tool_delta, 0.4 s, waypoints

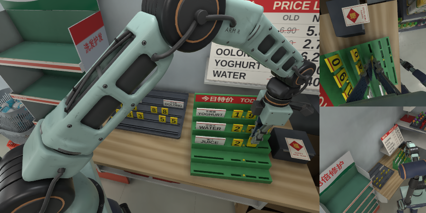R 316 519 373, 1 100 1, -14 1 -99, 5. Base. Camera 658, -4 68 73, 100 5 0

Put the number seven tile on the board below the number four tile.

R500500511500500500495
